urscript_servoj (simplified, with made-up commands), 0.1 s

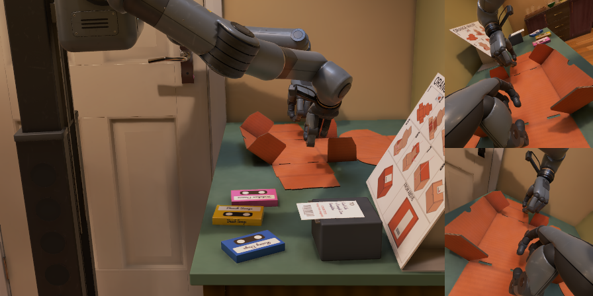R joints 51 27 -67 74 90 -50 -33, 535 38 56, -22 4 -97, 22 97 -1, 12, tips 17 26 108, 26 67 109, 6 44 75, -13 40 66. L joints 27 41 -27 73 87 -79 -62, 535 255 59, -22 -5 -97, -24 97 0, 12, tips 17 -26 107, 26 -66 109, 6 -44 75, -13 -40 67. Torso joints 770. Base. Camera 243 -1476 544, 4 95 -31, 100 -6 -4
right: servoj([0.8949, 0.4693, -1.1678, 1.2838, 1.5788, -0.8780, -0.5688])
right: rq_move(222)
right: set_thumb([0.017, 0.026, 0.108])
right: set_index([0.026, 0.067, 0.109])
right: set_middle([0.006, 0.044, 0.075])
right: set_ring([-0.013, 0.040, 0.066])
left: servoj([0.4752, 0.7209, -0.4635, 1.2781, 1.5247, -1.3746, -1.0864])
left: rq_move(223)
left: set_thumb([0.017, -0.026, 0.107])
left: set_index([0.026, -0.066, 0.109])
left: set_middle([0.006, -0.044, 0.075])
left: set_ring([-0.013, -0.040, 0.067])
set_torso([0.770])
set_base([0.000, 0.000, 0.0000])

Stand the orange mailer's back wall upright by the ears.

right: servoj([0.9356, 0.4122, -1.1564, 1.1665, 1.5351, -0.8389, -0.5659])
right: set_index([0.026, 0.066, 0.109])
left: servoj([0.5450, 0.6780, -0.4621, 1.1764, 1.4789, -1.3036, -1.0940])
left: rq_move(222)
left: set_middle([0.006, -0.044, 0.074])
set_base([0.000, 0.000, 0.0002])
